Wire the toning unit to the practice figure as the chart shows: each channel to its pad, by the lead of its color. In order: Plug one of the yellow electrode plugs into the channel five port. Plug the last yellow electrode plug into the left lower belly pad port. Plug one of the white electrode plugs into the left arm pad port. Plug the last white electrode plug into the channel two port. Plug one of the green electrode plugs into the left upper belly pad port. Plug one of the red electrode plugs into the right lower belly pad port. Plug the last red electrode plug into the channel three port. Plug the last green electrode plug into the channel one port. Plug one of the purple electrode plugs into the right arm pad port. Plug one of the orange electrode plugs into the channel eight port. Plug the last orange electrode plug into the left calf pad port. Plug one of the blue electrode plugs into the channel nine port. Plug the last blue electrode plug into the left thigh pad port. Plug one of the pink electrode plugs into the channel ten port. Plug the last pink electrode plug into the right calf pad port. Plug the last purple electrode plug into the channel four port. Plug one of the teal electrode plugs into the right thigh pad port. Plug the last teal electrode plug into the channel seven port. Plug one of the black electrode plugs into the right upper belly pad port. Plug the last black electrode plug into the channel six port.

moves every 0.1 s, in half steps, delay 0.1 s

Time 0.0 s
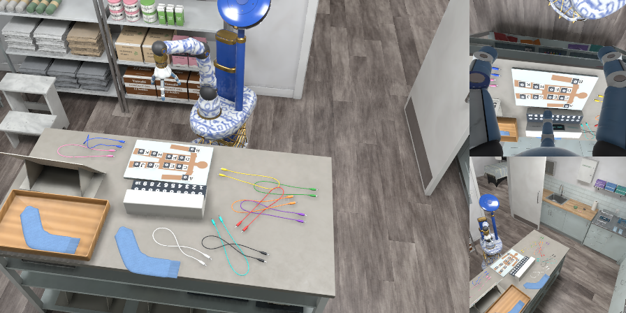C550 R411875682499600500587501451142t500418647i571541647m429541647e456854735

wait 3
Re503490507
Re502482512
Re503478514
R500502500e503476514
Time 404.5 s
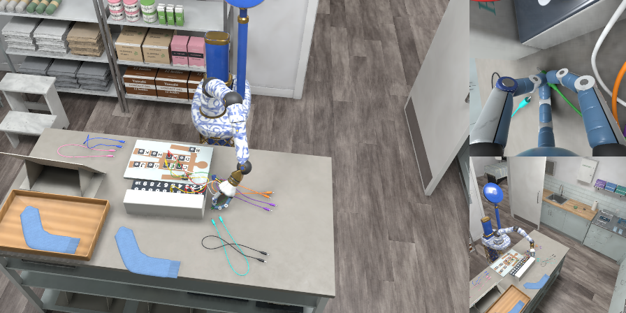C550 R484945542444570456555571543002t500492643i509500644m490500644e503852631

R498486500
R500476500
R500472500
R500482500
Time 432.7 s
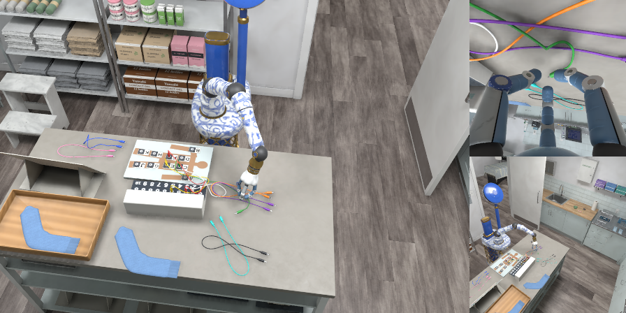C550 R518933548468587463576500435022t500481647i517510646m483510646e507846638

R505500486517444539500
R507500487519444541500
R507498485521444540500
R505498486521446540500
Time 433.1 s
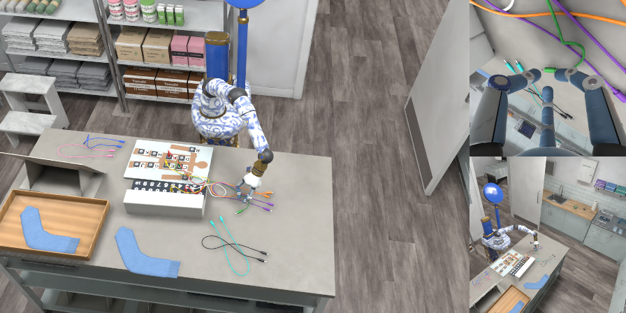C550 R519932545459582460591534475023t500480646i517510646m483510646e510852636

R505498486523448540500
R507500483525448540500
R506500481525450540500
R508498477525452540500
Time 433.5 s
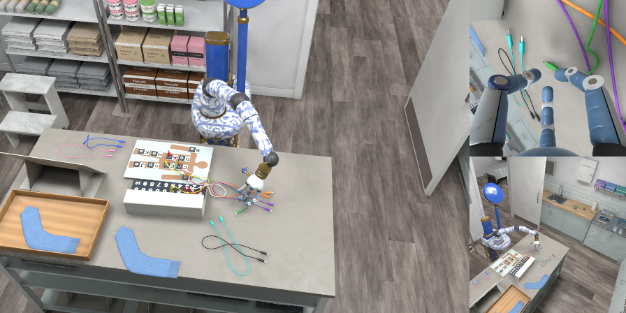C550 R520932541450576457577561519023t500480646i517510646m483510646e512859633

R510498477525458536500
R507500485514476521500
R502500496
hold
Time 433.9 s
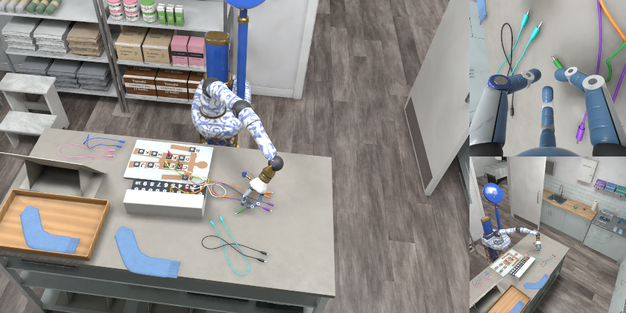C550 R522932537445571456555570545023t500480646i517510646m483510646e514866632

R500498500500500500500
hold
hold
R483518493500508500500
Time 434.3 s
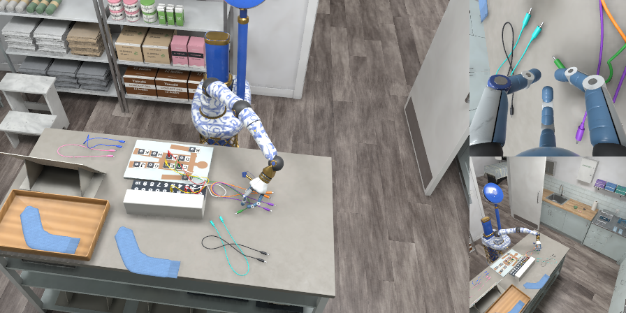C550 R522931537445571455555570545023t500480646i517510646m483510646e514866632

R469536489500516500500
R473542488500516500500
R481536494500512500500
R490532497
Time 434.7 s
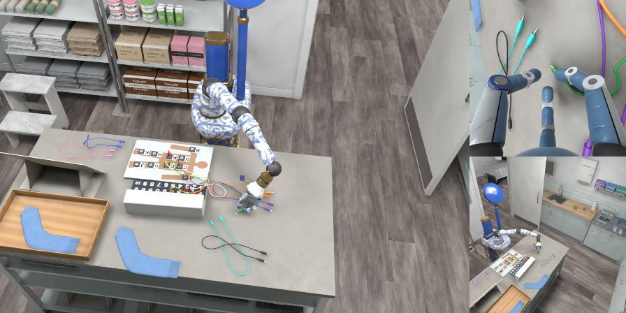C550 R517939536441571461559570539023t500480646i517510646m483510646e514878628

R496528498498502500500
R500522500
R502518500
R500512500
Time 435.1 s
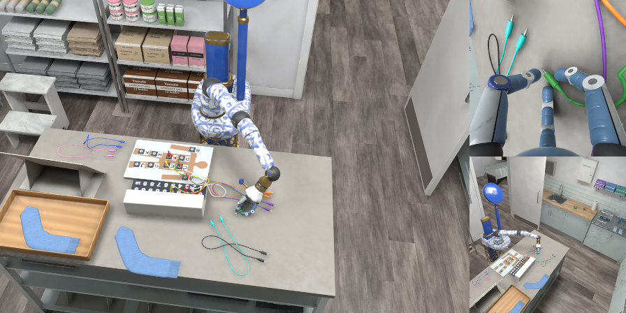C550 R516944535440571462560571537022t500480646i517508646m484508646e514881628

Ri500503501m499503501
Ri500505502m499505502
Ri500506502m498506502
R498506498i500507502
R500500500m498507502
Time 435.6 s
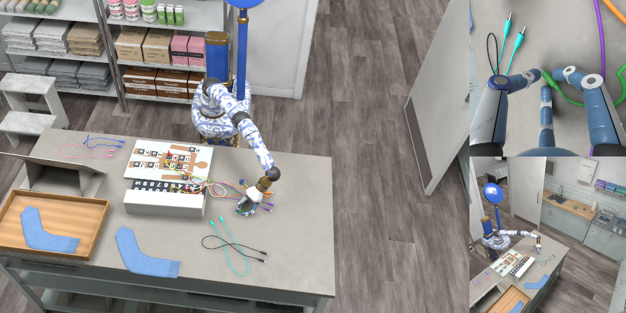C550 R516944535441571462560571537021t500480646i517507646m484507646e514881628

R500494502i500508502
R502496502i501507502m498507502
R502502502t500502500i498501501m501501501
R502510502t500505500i496497500m504497500
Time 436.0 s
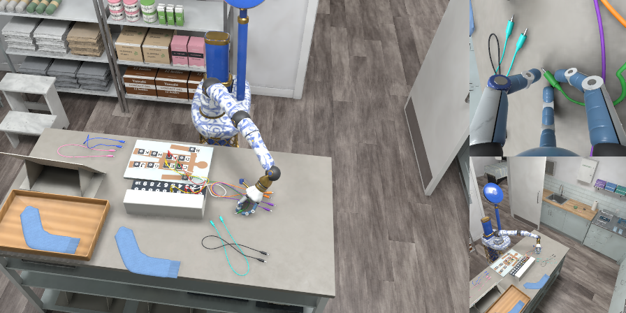C550 R516943536440571462560571537023t500481646i516510647m483510647e514880628

R500516502i495497500m504497500
R500516500t500505500i495498500m505498500
Rt500505500i496500501m504500501
R498510498t500505500i500504501m500504501
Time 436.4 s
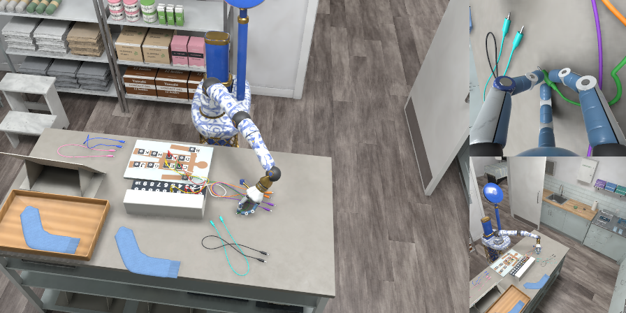C550 R517945536441571462560571537009t500487647i512502646m487503646e514882628

R496512500t500504498i493500497m506501498
Rt500512492i481494488m518494489
Rt500517489i476491484m524491485
Ri478492486m523492486
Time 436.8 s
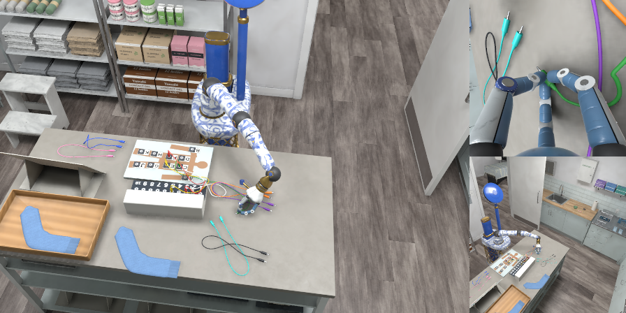C550 R517945536440570461560571537005t500489645i510501644m489501644e514881628

Rt500515491
Rt500514492m521496487
R498508500
R498498500
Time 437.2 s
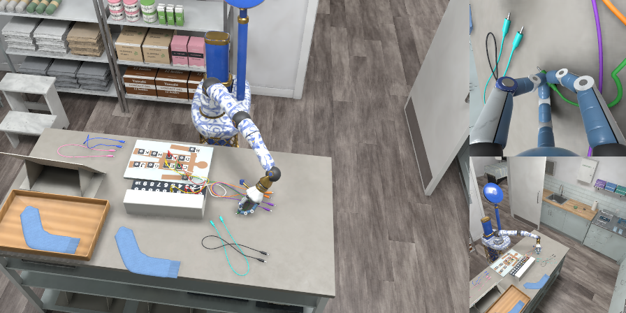C550 R517945536440570461560571537003t500491644i509500644m490499644e514881628

R498488500
R498476500t500513492i478492485m522493486
R500472500i477491484m523492485
R500484500t500513492i476490483m524492484
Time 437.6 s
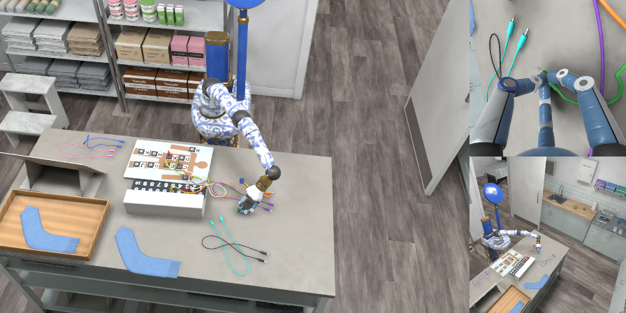C550 R516941536441571462560571538001t500493643i509501644m490501644e514878628

Rt500514491i475490482m524491483
Ri475490481m525491482
Rt500515490i474489480m526490481
R498494502500502500500t500516489i473488479m527490480
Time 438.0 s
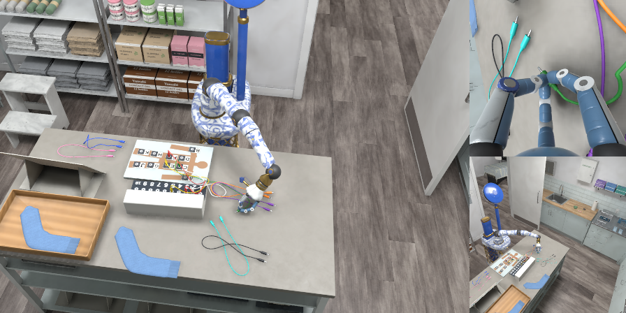C550 R516940536441571462560571538001t500494643i509501644m490501644e514878628

R487470509496506496500m527490479
R475446516487514493500
R475448518477528486500
R483462513468542479500
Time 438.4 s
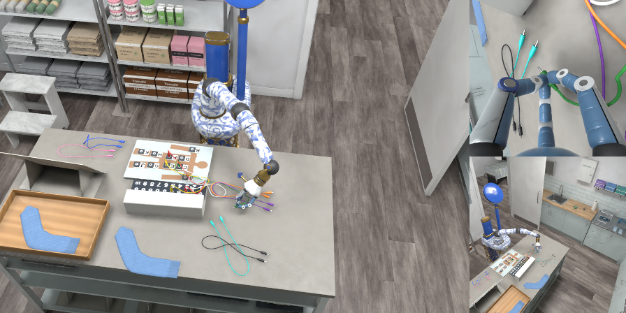C550 R512932539441571461568570523001t500494643i509501644m490501644e512865631

R487470509464546477500
R489472507462546479500
R489476509464546479500
R489478507464546477500
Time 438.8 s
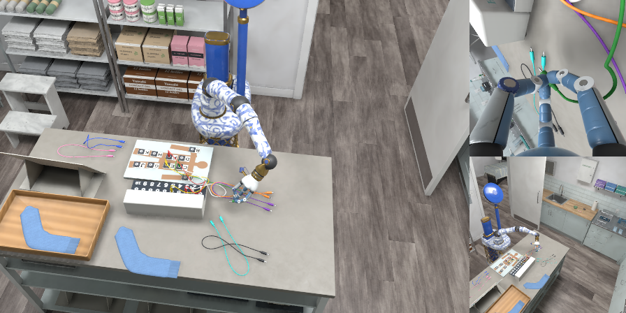C550 R510926541440570462580556478001t500494643i509501644m490501644e512858633

R489480507462546477500
R489478507462546479500
R489480509462546479500
R489482509462546477500
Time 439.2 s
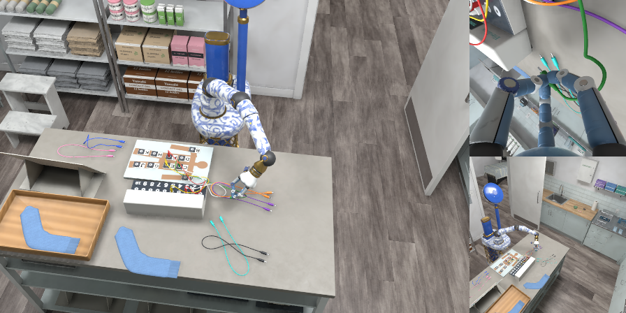C550 R507921542439570462572529437001t500494643i509501644m490501644e513854636

R487484509462546477500
R485484509462546477500
R485486511462546479500
R485488511462546479500
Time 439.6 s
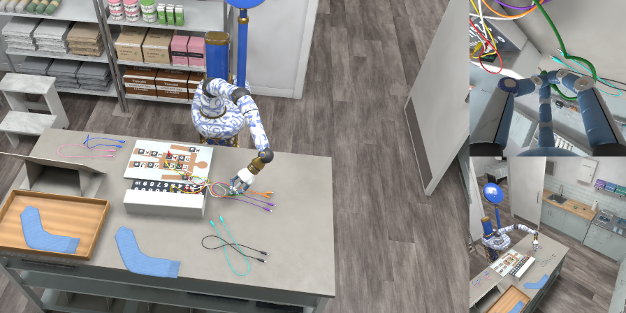C550 R504918545438569463547495412001t500494643i509501644m490501644e513850639

R483488511462544479500
R481490512462544477500
R481492512460546477500
R481494514460546479500
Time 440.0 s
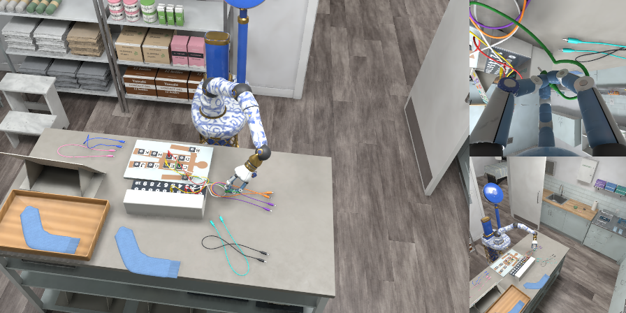C550 R500916547438569463511462408001t500494643i509501644m490501644e514846642

R481496514460544479500
R479498514460544479500t500516489i472488478m528489479
R477498514462546479500
R475500516462546477500
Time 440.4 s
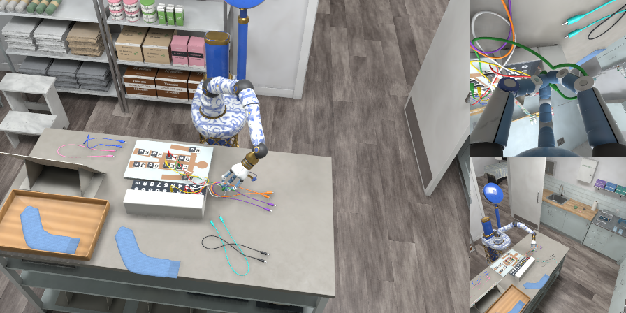C550 R495916550436568464474437427001t500494643i509501644m490501644e516843646

R471502516460544479500
R467506517462542481500
R454522520473528486500
R440536521485514493500
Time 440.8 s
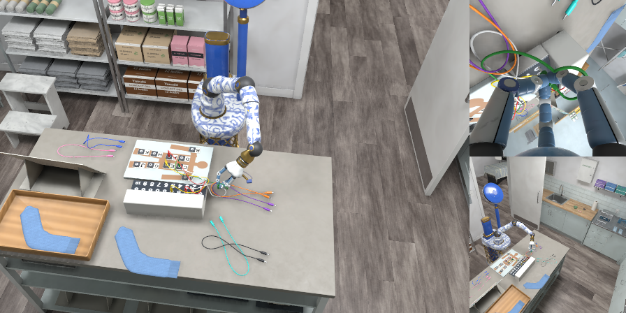C550 R487918554436568464447427457001t500494643i509501644m490500644e518841649

R443536513494506497500
R454532502
R460518497
R464504497
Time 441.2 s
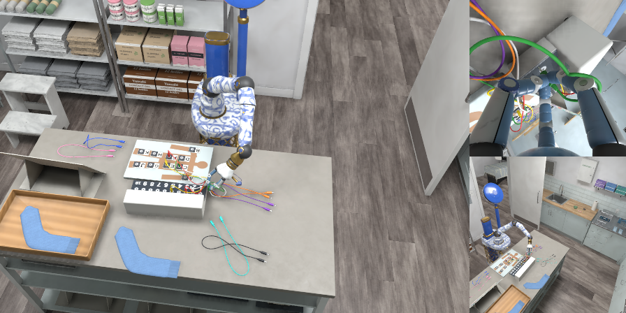C550 R476925555436568464444427461001t500494643i509501644m490500644e516841648

R466500497
R468500497
R466500497
R468498499
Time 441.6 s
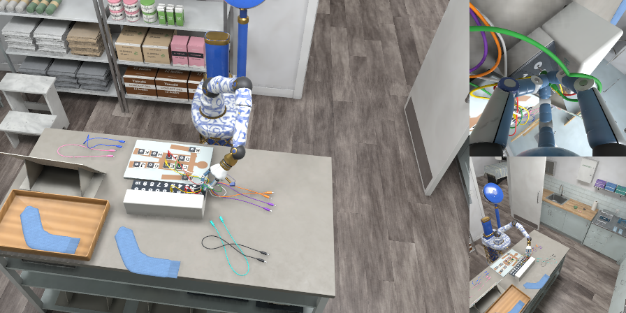C550 R468925555436568464444427460001t500494643i509501644m490500644e513841646

R482498500
hold
hold
hold
R500502500500502496500
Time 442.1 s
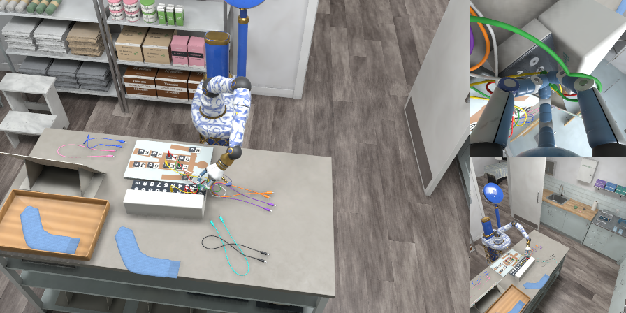C550 R466925555436568464445427460001t500494643i509501644m490500644e513840646

R502502500499504494500
R504502498499504494500
R504502498499504494500
R502504500
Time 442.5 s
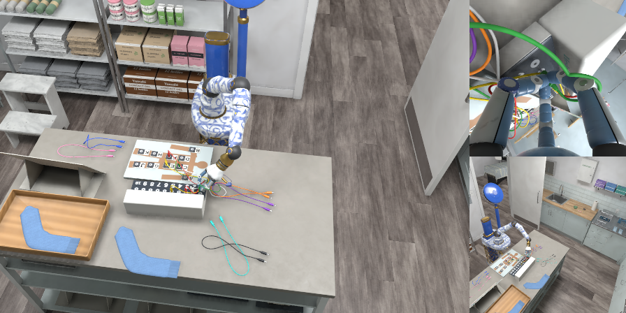C550 R467926554438571465440429462001t500494643i509501644m490500644e511840645

R500506502500500498500
hold
R498502500
R500502500
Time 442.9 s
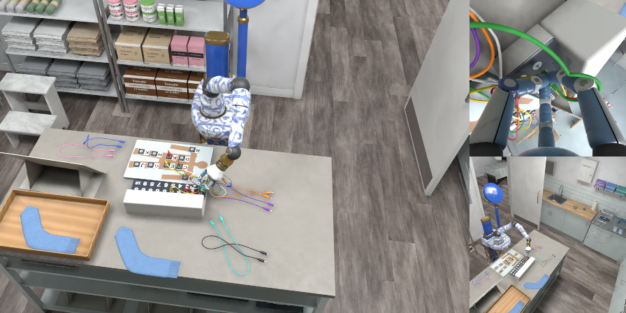C550 R467927554439571465440430463001t500494643i509501644m490500644e511840645

R500502500
R500502500
hold
R500502500
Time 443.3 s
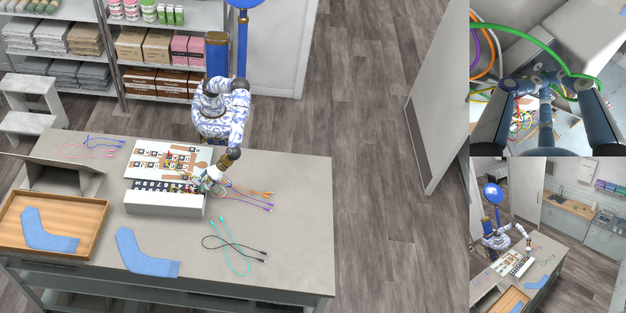C550 R467927554439571465440430462001t500494643i509501644m490500644e511840645

hold
hold
R498502500
hold
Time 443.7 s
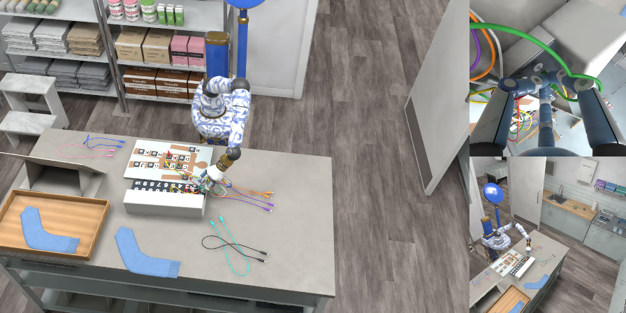C550 R467928554439571465440430462001t500494643i509501644m490500644e511841645

R500502500
hold
hold
R500502500
hold
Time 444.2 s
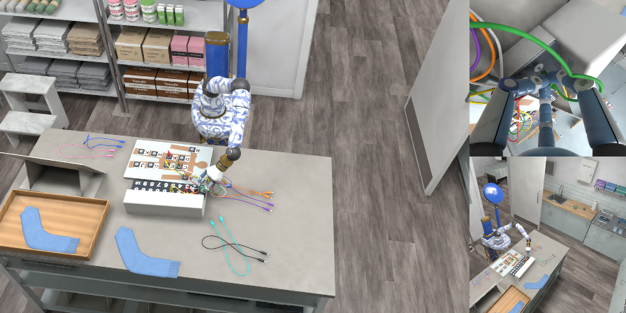C550 R467928554439571465440430463001t500494642i509501644m490501644e511841644

R500502500
R500504500
R500500500
hold
hold
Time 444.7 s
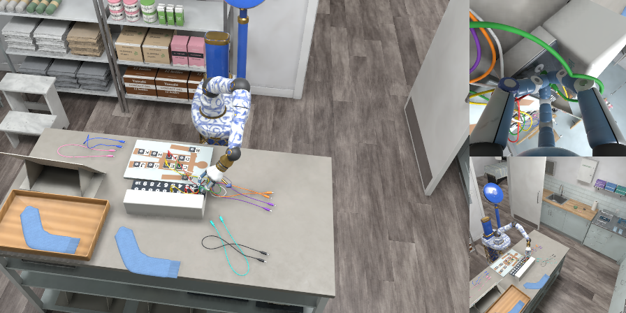C550 R467928554439571465440430462001t500494642i509501644m490501644e511841644

hold
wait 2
Rt500518487i469486474m531488475
R500504500t500520485i467485471m533486472
R502510500t500521485i467485470m533486471
